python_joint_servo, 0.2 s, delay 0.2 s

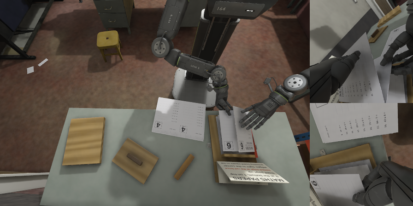R joints 36 22 -77 102 3 -55 -132, 500 61 808, 81 58 -7, -2 -9 -100, 0, tips 13 33 105, 18 43 106, 3 41 105, -11 39 103, -23 40 91. L joints 96 47 -137 109 164 18 -71, 509 141 834, 19 -18 -97, -72 64 -26, 25, tips 47 -87 63, 22 -121 81, 4 -129 86, -15 -122 82, -33 -103 71. Torso joints 715. Base. Camera 795 -216 1484, -40 -11 -91, -18 98 -4
right.servo_j([0.633, 0.381, -1.337, 1.772, 0.057, -0.955, -2.302])
right.gripper.move(0.000)
right.move_thumb(0.013, 0.033, 0.105)
right.move_index(0.018, 0.043, 0.106)
right.move_middle(0.003, 0.041, 0.105)
right.move_ring(-0.011, 0.039, 0.103)
right.move_little(-0.023, 0.040, 0.091)
left.servo_j([1.681, 0.829, -2.396, 1.906, 2.861, 0.306, -1.242])
left.gripper.move(0.025)
left.move_thumb(0.047, -0.087, 0.063)
left.move_index(0.022, -0.121, 0.081)
left.move_middle(0.004, -0.129, 0.086)
left.move_ring(-0.015, -0.122, 0.082)
left.move_little(-0.033, -0.103, 0.071)
torso.move(0.715)
base.move(0.000, 0.000, 0.000)

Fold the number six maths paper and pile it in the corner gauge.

right.servo_j([0.652, 0.315, -1.360, 1.626, 0.135, -0.935, -2.344])
right.move_thumb(0.012, 0.046, 0.100)
right.move_index(0.017, 0.038, 0.104)
right.move_middle(0.003, 0.039, 0.104)
right.move_ring(-0.011, 0.037, 0.102)
left.servo_j([1.734, 0.637, -2.538, 1.820, 2.867, 0.277, -1.096])
left.gripper.move(0.026)
left.move_index(0.022, -0.121, 0.082)
left.move_middle(0.004, -0.128, 0.086)
left.move_ring(-0.015, -0.121, 0.082)
left.move_little(-0.033, -0.103, 0.072)
torso.move(0.717)
